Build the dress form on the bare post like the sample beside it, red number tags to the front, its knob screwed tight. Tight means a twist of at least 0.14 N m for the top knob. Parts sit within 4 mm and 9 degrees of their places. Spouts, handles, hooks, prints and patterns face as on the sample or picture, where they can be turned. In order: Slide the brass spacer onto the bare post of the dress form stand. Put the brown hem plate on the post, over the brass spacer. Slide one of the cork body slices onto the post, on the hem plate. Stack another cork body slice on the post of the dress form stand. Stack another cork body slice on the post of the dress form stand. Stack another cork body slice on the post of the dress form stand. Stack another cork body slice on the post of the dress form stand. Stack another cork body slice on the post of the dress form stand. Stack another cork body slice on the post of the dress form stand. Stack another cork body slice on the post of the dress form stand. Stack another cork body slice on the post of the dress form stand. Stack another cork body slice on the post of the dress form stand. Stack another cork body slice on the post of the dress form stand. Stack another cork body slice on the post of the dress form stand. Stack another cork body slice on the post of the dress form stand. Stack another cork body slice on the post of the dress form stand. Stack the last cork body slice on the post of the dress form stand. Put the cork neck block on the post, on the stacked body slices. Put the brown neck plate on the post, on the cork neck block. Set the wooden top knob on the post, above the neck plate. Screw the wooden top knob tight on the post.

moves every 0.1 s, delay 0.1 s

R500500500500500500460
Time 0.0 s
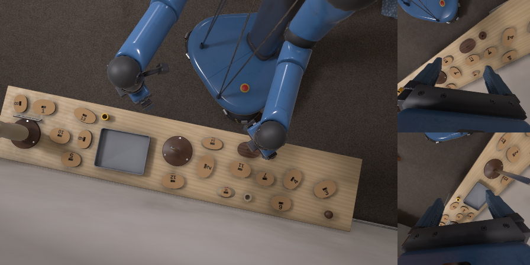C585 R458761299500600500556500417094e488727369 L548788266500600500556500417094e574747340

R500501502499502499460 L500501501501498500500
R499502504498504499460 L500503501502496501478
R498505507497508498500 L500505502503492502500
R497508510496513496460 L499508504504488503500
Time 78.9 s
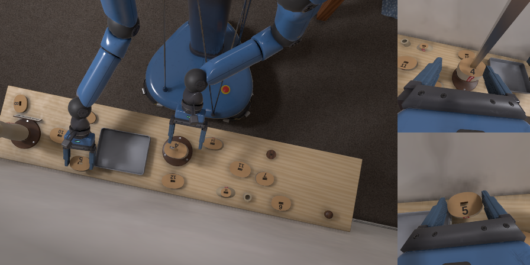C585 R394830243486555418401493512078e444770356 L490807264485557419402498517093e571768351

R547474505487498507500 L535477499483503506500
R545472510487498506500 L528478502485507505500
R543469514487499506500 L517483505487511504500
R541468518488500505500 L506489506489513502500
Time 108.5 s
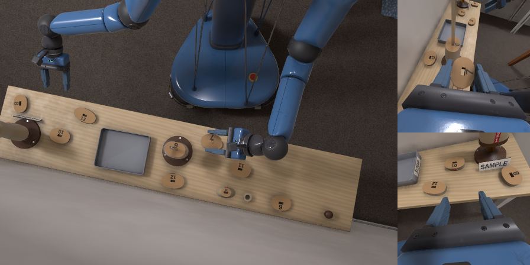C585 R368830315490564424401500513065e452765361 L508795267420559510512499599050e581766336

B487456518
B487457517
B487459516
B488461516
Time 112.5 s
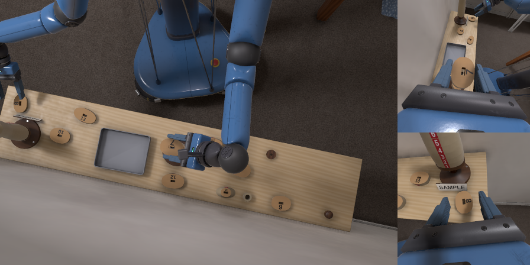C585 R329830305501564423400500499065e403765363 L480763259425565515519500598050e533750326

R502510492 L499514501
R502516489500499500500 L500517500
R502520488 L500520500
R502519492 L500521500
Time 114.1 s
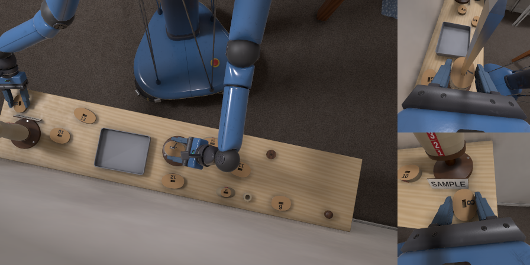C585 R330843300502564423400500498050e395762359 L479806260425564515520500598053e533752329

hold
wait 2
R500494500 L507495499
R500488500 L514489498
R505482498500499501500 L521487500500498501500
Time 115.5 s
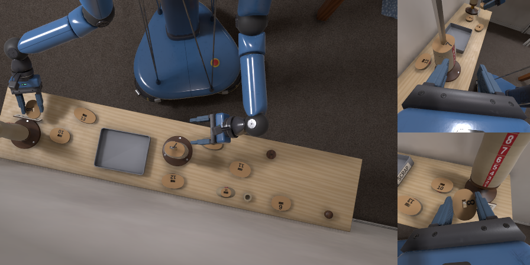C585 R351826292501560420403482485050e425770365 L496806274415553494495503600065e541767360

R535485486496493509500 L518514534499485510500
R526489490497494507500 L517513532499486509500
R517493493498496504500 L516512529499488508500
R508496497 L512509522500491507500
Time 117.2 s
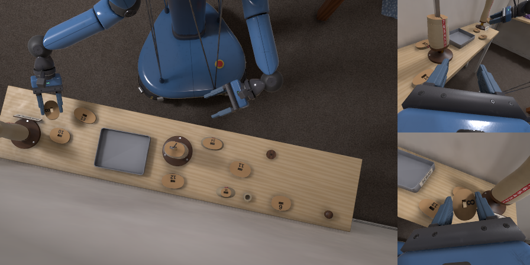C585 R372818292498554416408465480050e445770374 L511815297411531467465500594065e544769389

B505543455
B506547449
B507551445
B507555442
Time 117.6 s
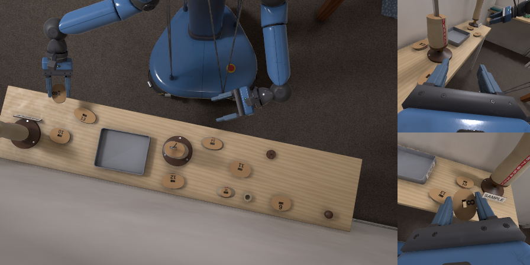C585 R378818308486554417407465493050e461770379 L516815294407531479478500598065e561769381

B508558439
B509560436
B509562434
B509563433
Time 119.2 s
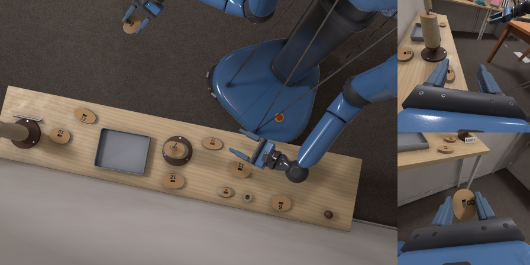C585 R440818371434554448426465557050e549770368 L534815268417531546549500587065e625770303

B502520480
L499500501 B501513486
B500506493
hold
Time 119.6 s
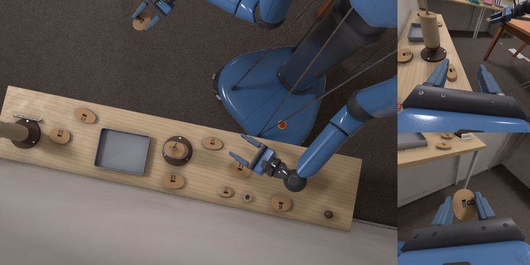C585 R447818374431554452429465561050e556770364 L534815265420531551554500584065e627770294

hold
hold
hold
hold
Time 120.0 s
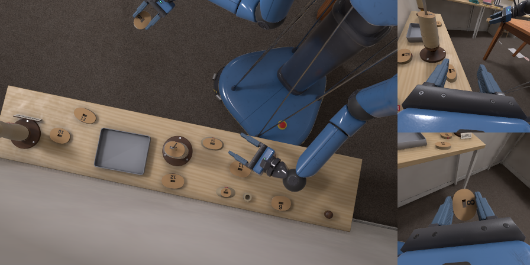C585 R447818375431554452430465562050e556770364 L534815266420531552555500584065e627770294

R493494498501501503500
R483488496501502506500
R471479493501502510500
R462472490500503513500
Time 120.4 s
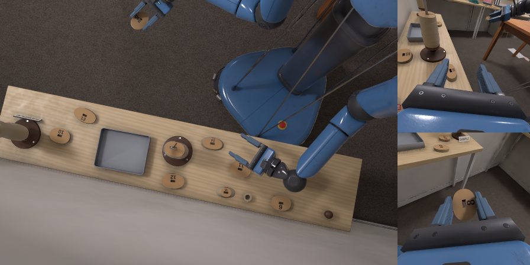C585 R444815373428552454432461562050e556770365 L534815265420531552555500584065e628770294

R459467486499505515500
R460463483499505516500
R463460481498505515500
R465458479497506515500
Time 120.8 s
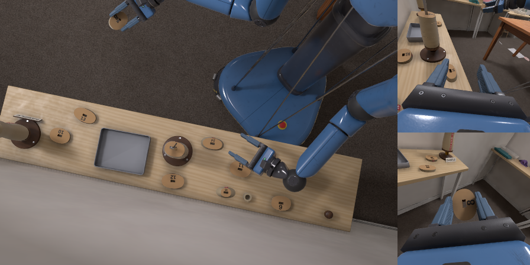C585 R427801367416535458446449566050e551770367 L534815265420531552555500584065e628770294

R467457477495506515500
R470457476494506514500
R473457474493507513500
R476456472492508513500
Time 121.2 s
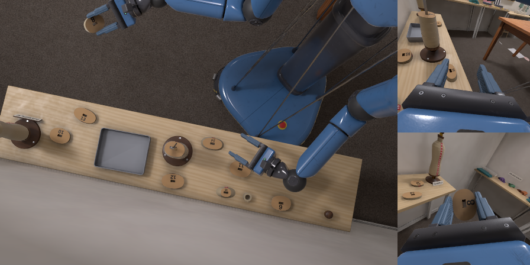C585 R412783357407513464464444574050e546770368 L534815265420531552555500584065e628769294

R480456470490508512500
R484458469489507511500
R489466473490506508500
R493473477491506506500
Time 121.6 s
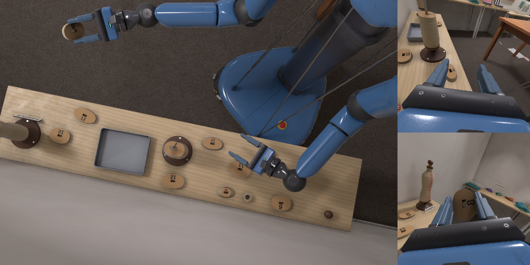C585 R403764344403491475483451585050e540769366 L534815265420531552555500584065e628769294

R496477480492505504500
R497476476490506504500
R500474468487507502500
R503475461484508501500
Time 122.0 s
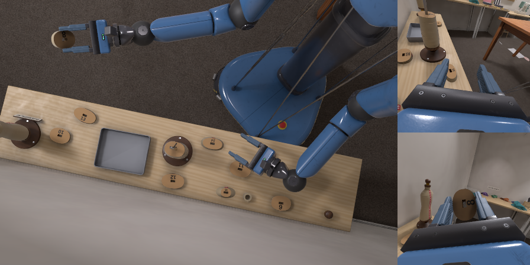C585 R401753334403482486494463593050e535769363 L534815265420531552555500584065e628770294

R508481459484508499500
R513487459484508496500
R518494458484507493500
R523500457485507490500
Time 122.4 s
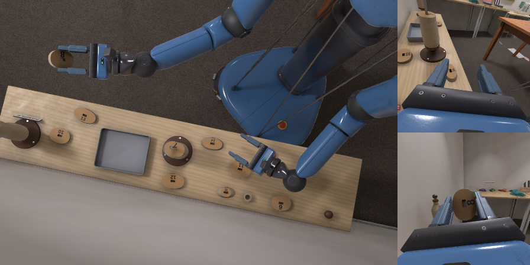C585 R404745318402482501504483599050e530767355 L534815265420531552555500584065e628770294

R527504457487506488500
R530508458489505487500
R533511459491504487500
R536512461492503486500
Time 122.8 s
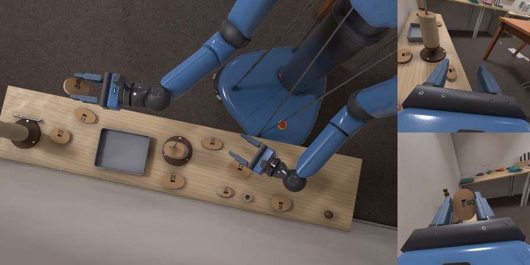C585 R417746297401502513513505599050e529764345 L534815265420531552555500584065e628770294

R539513463493502485500
R542514466495501485500
R543513468497501486500
R545513470498501485500
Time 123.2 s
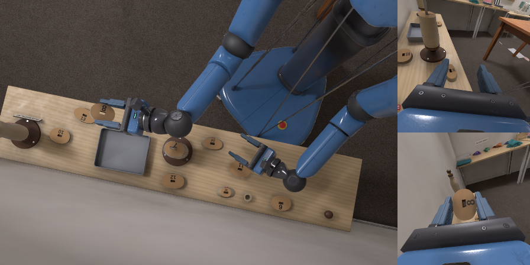C585 R432752282404522515518511598050e531762336 L534815265420531552555500584065e628770294

R546512472498500485500
R548511474499499485500
R549510476501499486500
R550509479502499486500
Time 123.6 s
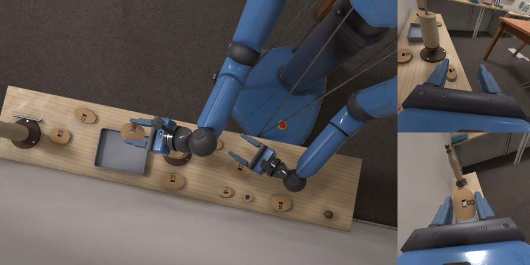C585 R455758268412545514520509598050e535760329 L534815265420531552555500584065e628770294

R549508482502499486500
R542506487502499489500
R530504492502499492500
R517502496501499495500
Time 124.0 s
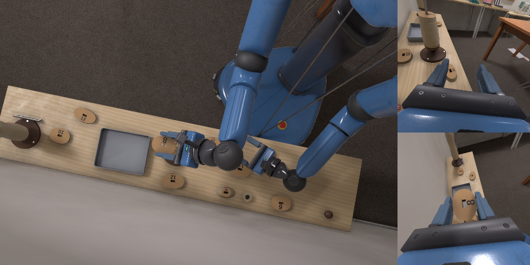C585 R476761260422561515520501598050e540758323 L534815265420531552555500584065e628769294

hold
R500500500
R499500500
hold
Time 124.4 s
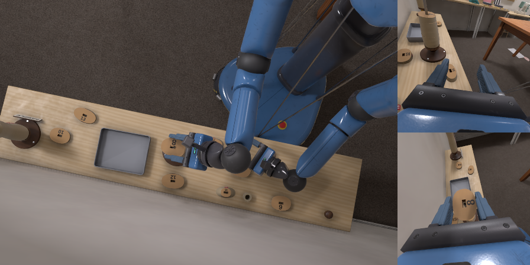C585 R481762259425564515519500598050e541757322 L534815265420531552555500584065e628770294

R498502500
R496505500
R496508501
R497510501
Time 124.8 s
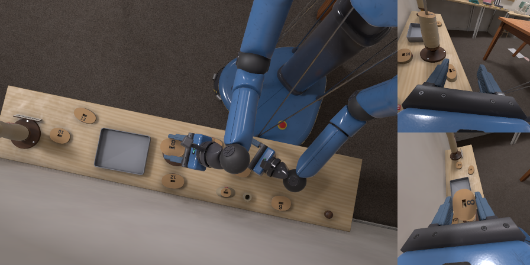C585 R480763259425564515519500598050e541757322 L534815265420531552555500584065e628770294

R499514500
R500517500
R501519500
R501521500
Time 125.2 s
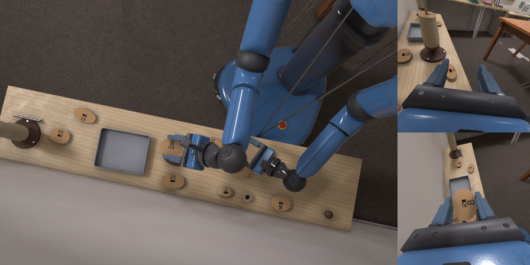C585 R479769259424564515519500598050e541758324 L534815265420531552555500584065e628770294

R500526500
R500533500
R500540500
R500545500
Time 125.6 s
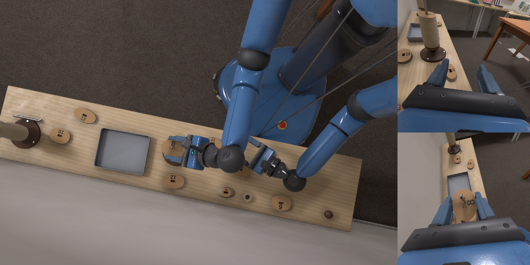C585 R479779259424564515519500598050e541760327 L534815265420531552555500584065e628769294

R500541500
R501531500
R501521500
R500514500
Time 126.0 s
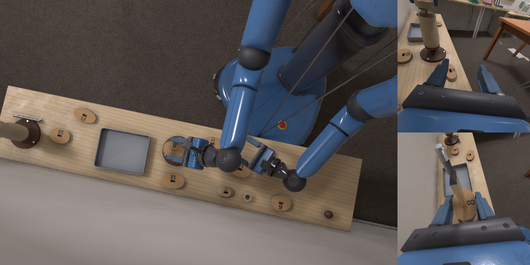C585 R479798259424564515519500598050e542761329 L534815265420531552555500584065e628769294

R500507500500500500512
hold
hold
hold
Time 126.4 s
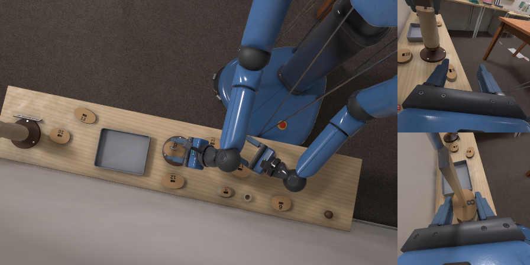C585 R479802259424564515519500598050e542761328 L534815265420531552555500584065e628769294

R500500500
hold
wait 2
R507494499 L496499498500497500500
R515488498 L491498495501493500500
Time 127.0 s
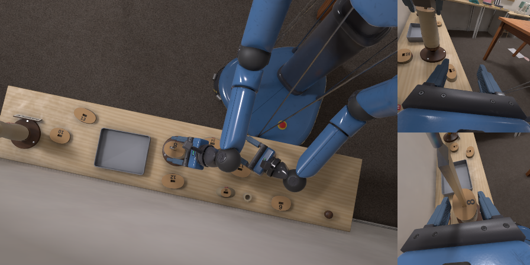C585 R479802259424564515519500598062e542761329 L534815265420531552555500584065e628770294

R524481501 L487496492501489501500
R529477507500500500530 L483494489501486502500
R526478520499501501500 L482493487502484502500
R517482532499501502500 L483493486503482502500
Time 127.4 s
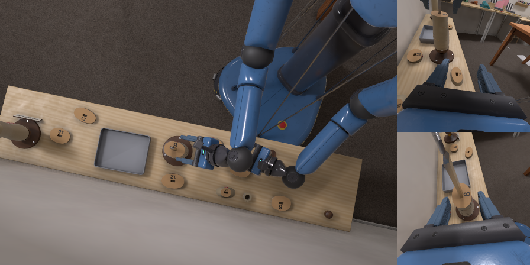C585 R489795260424564514518500598062e545762331 L528814262413529539541499591065e629769295

R500491541498501506500 L486493485504482502500
R485498545496501510500 L488492484504482501500
R474503545494501512500 L490492483505482501500
R467503542494500513500 L493492483505482502500
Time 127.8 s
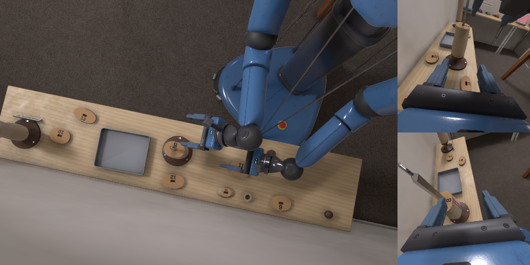C585 R490790276420558512519506598087e548768348 L522811255405526516516495599065e633769297

R461498536494499516500 L497494483505482502500
R456493529494497517500 L499493483506483503500
R452488521495496518500 L501494483506483503500
R450484515497495518500 L504496483506483502500
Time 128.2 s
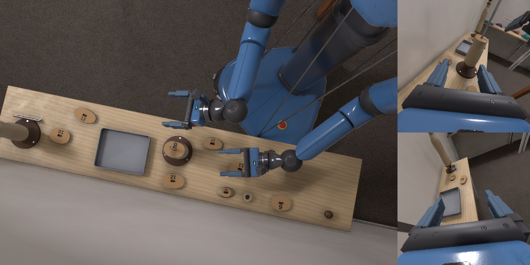C585 R473790292409540506515519597092e550770365 L520808247403522493489486599065e637768298

R449482510499494517500 L506496483506483502500
R448481508501493517500 L508496483506483502500
R448483507503492515500 L510497484507483502500
R448486507505491514500 L512498485507483502500
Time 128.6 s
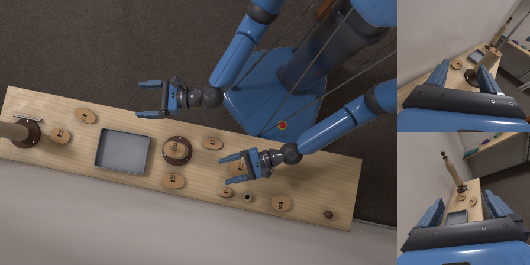C585 R451782297401515497500524597092e551770367 L523806240407521470465477591065e641767299

R448490510508490512500 L515499485507483502500
R450497514510489509500 L517500486507483502500
R453506519512488505500 L518500487507483502500
R457514524513487502500 L520501488507483502500
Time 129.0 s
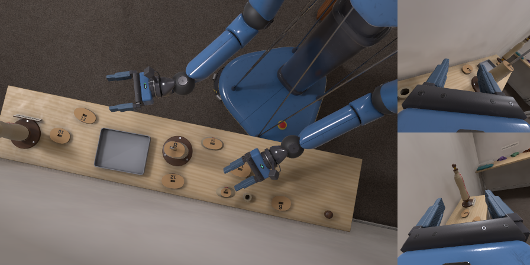C585 R431778301401500485485514598092e546770364 L529806234415522452447467578065e645766299

R463523529513488498500 L523503489507483501500
R470529532513489495500 L524503490506483501500
R478531532511491492500 L524503492506484501500
R485532532509493491500 L524504494506486501500
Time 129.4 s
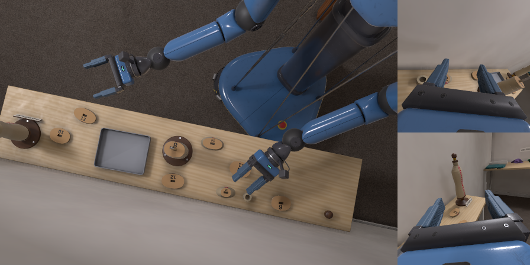C585 R412787313406506465465494593092e540769363 L539807229432527432428457555065e649765298

R490535534509494489500 L525505495505485501500
R494537538509494488500 L528505495505483500500
R499538541508494486500 L530506495506483500500
R503537541507495485500 L530508495506483500500
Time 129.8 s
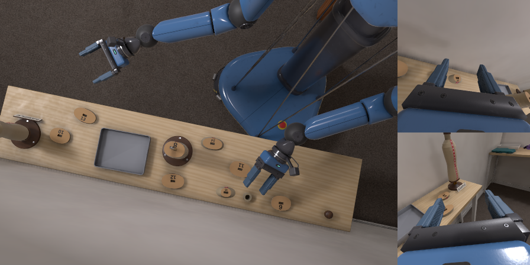C585 R407800326412522458455488588092e535769365 L549809227446531422420453537065e653764296

R507536542506496485500 L528510494506482500500
R512535542505497484500 L526511494506482499500
R515532540504497484500 L524512494505483498500
R518530539503498484500 L523514495505483498500
